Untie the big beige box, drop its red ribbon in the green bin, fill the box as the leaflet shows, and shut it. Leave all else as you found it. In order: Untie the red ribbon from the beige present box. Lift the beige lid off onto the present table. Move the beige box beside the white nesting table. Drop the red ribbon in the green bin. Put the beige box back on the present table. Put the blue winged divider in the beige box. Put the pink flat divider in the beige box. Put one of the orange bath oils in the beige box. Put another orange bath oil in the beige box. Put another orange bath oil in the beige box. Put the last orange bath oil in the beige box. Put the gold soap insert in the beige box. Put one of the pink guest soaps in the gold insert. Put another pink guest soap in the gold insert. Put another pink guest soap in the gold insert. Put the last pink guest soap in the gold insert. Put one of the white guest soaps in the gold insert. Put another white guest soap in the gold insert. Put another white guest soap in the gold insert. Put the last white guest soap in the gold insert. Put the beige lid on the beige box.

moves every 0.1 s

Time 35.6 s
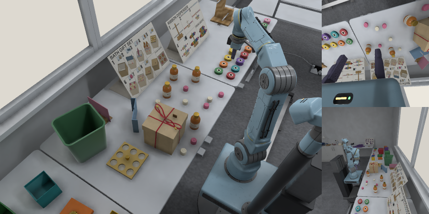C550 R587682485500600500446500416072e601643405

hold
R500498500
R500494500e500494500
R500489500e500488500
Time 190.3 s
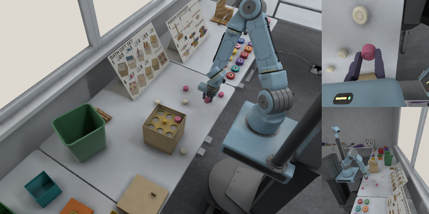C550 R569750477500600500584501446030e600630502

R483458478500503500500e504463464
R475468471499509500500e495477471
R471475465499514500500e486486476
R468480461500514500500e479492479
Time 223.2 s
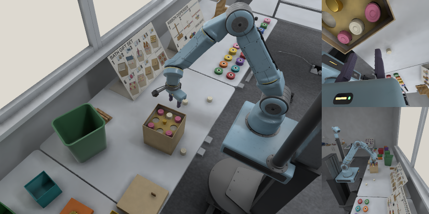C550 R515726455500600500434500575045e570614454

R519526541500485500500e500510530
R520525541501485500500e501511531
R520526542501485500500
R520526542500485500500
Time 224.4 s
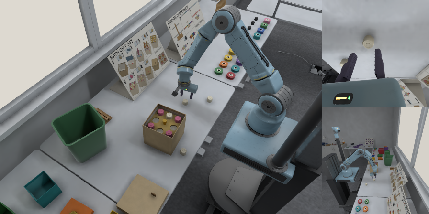C550 R532756490500600500408500538045e568631483

hold
hold
hold
R500505500
R500511500
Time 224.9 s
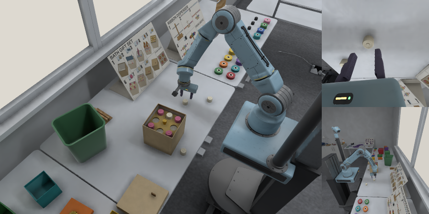C550 R532755490500600500408500538045e567631483

R500518500
R501521500
R501518499
R502513499
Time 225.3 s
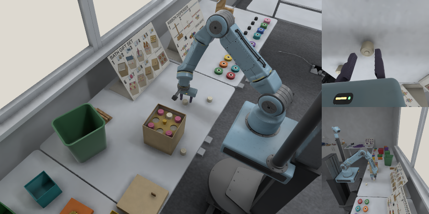C550 R532764490500600500408500538045e562637483

R502508499
R503505499
hold
hold
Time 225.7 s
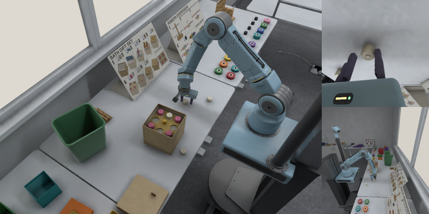C550 R533766490500600500408500538045e561638483

R500500500
R500500500500500500460
R500500500500500500460
R500500500500500500460
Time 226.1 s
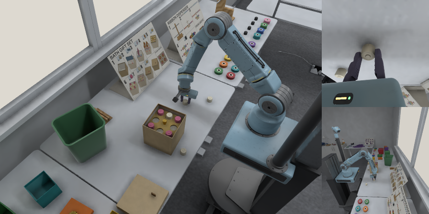C550 R533766490500600500408500538031e561638483

R500500500500500500468
hold
hold
hold
hold
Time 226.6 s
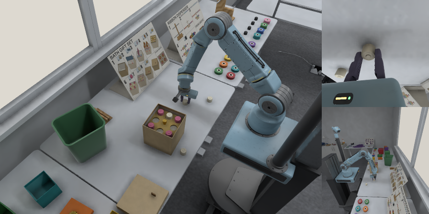C550 R534767490500600500408500538030e561638483

R500493500e508495503
R500483500e514488503
R500469500e521478499
R500458500e526471495
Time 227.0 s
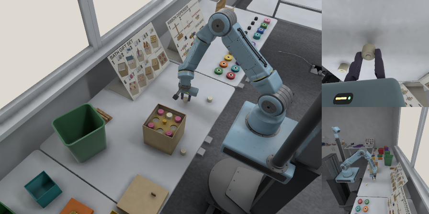C550 R533759490500600500408500538030e566633483

R500451499
R499450497
R495453489
R490457480
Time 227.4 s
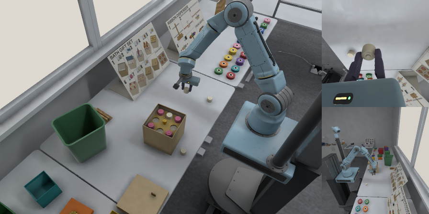C550 R532738488500600500408500538030e578620478

R484468469500495500500
R479479461500491500500e498492481
R476488456500491500500
R477493455500492500500
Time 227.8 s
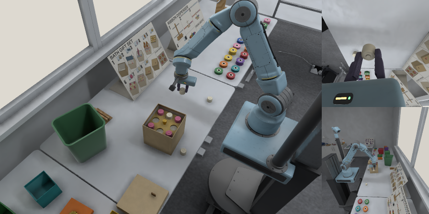C550 R524727472500600500404500529030e578615468

R476495454500492500500
R476496454499492500500
R476496454499493500500
R476495454500493500500e483505483
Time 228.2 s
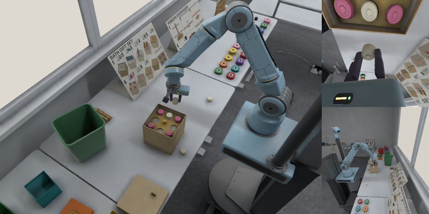C550 R514725452500600500402500518030e570616459

R477495454500492500500
R477496455500492501500
R476496455500493501500
R477496455500493500500
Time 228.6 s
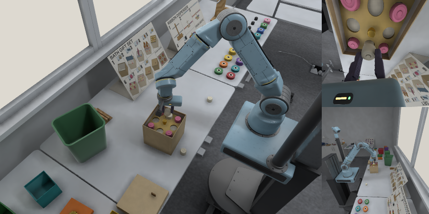C550 R503723432500600500400500506030e563619451

R479501459500493500500
R482508464500494500500
R488513478500496500500e484514493
R495514492e489510500
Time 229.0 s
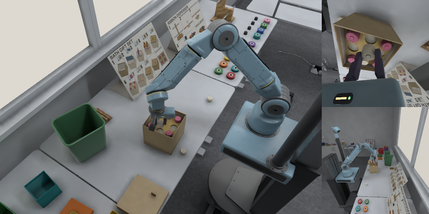C550 R496726417501600501400501498030e554624444

R499509500
R500503500
hold
hold
hold
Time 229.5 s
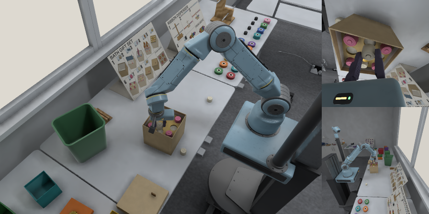C550 R495728417500600500400500497030e553626444

R501504500
R501508500
R500512500
R500514500
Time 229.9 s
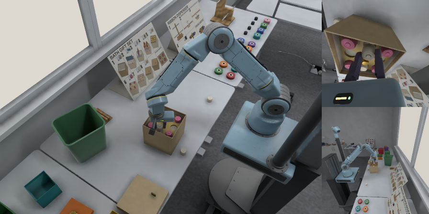C550 R496732417500600500400500498030e552627444

R500513500
R500511500
R500509500
R500507500
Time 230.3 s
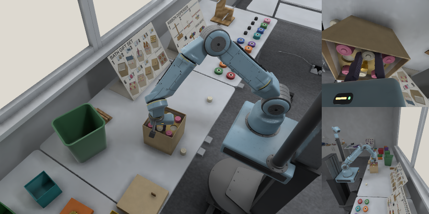C550 R496737417500600500400500497030e549630443

hold
hold
R500501500500500500510
R500501500500500500504
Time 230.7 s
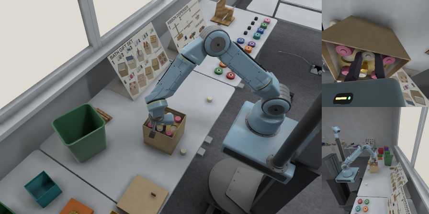C550 R496737417500600500400500497033e549630443

hold
hold
R500499500
R500493500
R500484500
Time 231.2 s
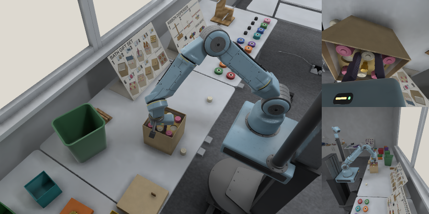C550 R496736417500600500400500497034e549629443

R500470501
R503462504500500500511
R515469515500499500500
R527484527500497500500e527480519
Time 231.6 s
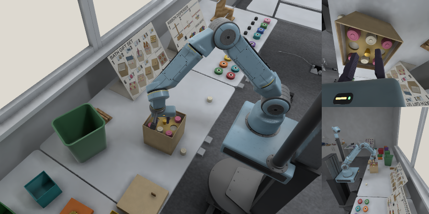C550 R498723420500600500400500497045e558621445

R533499535500496500500
R535508537500496500500
R535512536500496500500
R536513537500496500500
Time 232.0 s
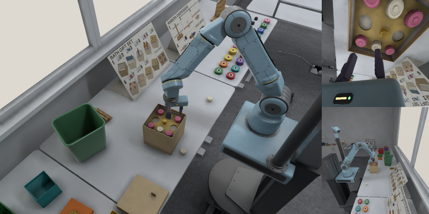C550 R511724433500600500400500492045e568615453

R535513536500496499500
R535512537500496499500e518496521
R535512537500496500500e518497521
R536513537500496500500e518497519
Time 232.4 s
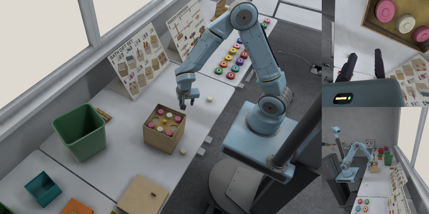C550 R529730451500600500401500485045e576613462

R535512536500496500500e516498518
R536512537500496499500e517499519
R536512537500497499500e517500519
R535512536501497500500e516502520
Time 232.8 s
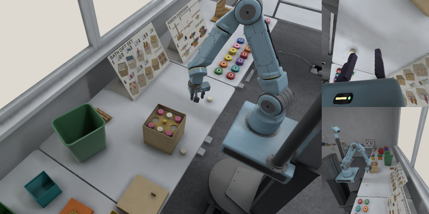C550 R543735465500600499402500480045e583613470

R536512537501496500500e517502521
R536513537500496500500e517504521
R535514536500495500500e516506522
R534516535500495499500
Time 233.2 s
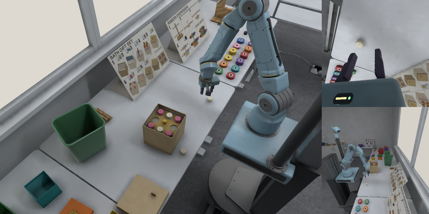C550 R560741483500600500404500472045e591614480

R527523528
R519531520
R509528510
R502519503501500500500
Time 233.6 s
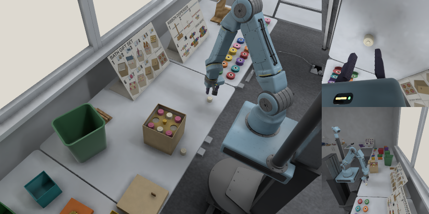C550 R569753492500600499405500470045e586622487

R500509500
R500503500
R500500501500500500500
hold
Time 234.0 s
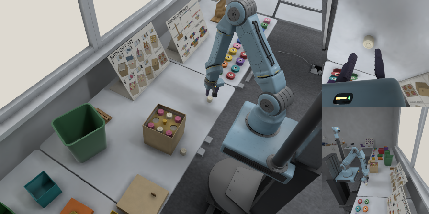C550 R569755492500600500405500470045e582623486

hold
R500500500
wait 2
R500505500
R500511500
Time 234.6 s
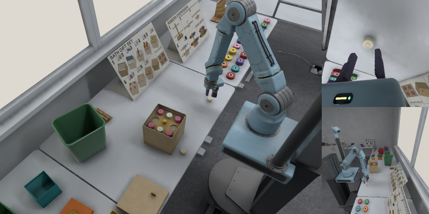C550 R569756492500600500405500470045e580624486

R500518500
R501521500
R501518500
R501513500
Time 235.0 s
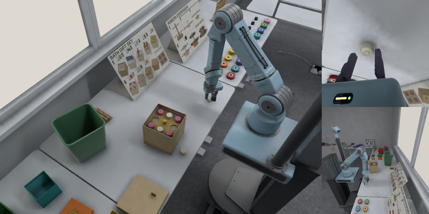C550 R569764492500600500405500470045e568631484

R503508501
R503505501
hold
hold
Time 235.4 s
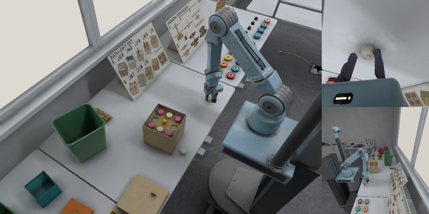C550 R570766492500600500405500470045e565634483

hold
R500500500500500500460
R500500500500500500460
R500500500500500500460
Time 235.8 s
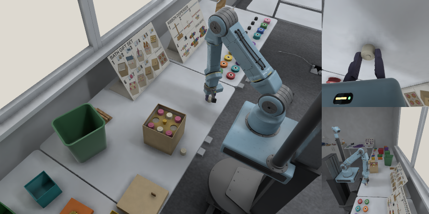C550 R570766492500600500405500470031e565634483

R500500500500500500468
hold
hold
hold
hold
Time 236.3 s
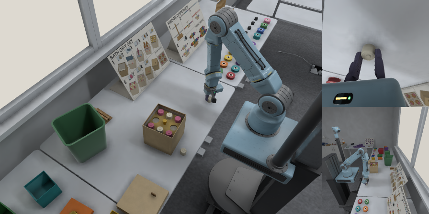C550 R570766492500600500405500470030e565634483

R500492500
R498483498
R489473491500499500500
R478468484500498500500
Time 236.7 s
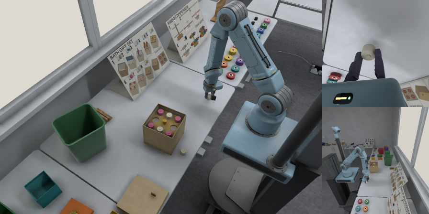C550 R568760491500600500405500469030e573627483

R470470477500497500500
R464475472500497500500
R461479469500496500500
R461479469499496500500
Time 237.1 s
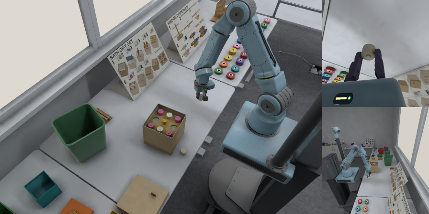C550 R553748479501600501406501465030e579619478

R461478469499497501500
R461478470500497501500
R460478469500496500500
R460478470500496500500
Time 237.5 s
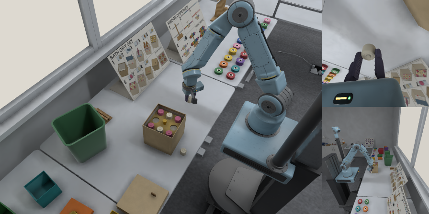C550 R536738466500600501408500460030e577616471

R461478470499496500500e492500490
R461478469499497500500e490502490
R461478470500497500500e488503488
R461478470500496500500
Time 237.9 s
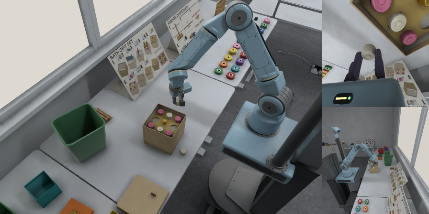C550 R517727451501600500411501455030e572617466

R462478470500496501500
R462479470500497501500
R461481469500496500500
R461486470500495500500
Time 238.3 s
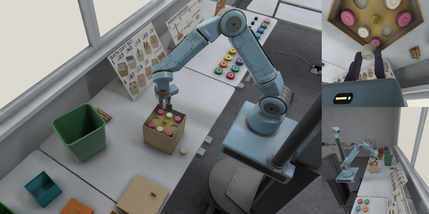C550 R500718438501600500414501449030e565620459

R468505476
R477523483e473523495
R487527491
R495521496
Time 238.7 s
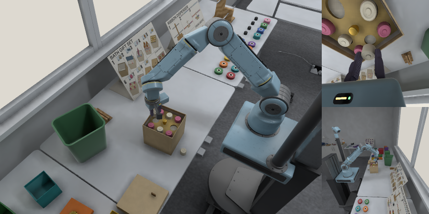C550 R491726432500600500415500448030e554628455

R500510500
R501504501
hold
R500500500
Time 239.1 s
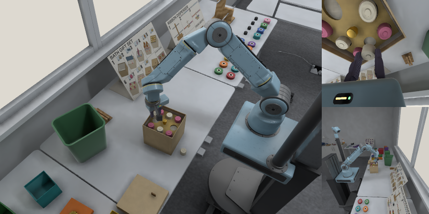C550 R491728432500600500415500448030e553629455

hold
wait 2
R501503500
R501508500
R500512500
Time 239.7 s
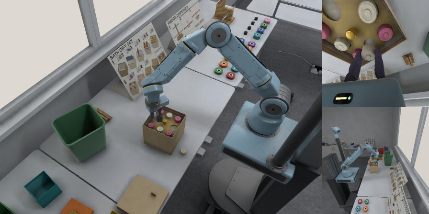C550 R491731432500600500415500448030e553630456

R500514499
R500514499
R500511500
R500508501
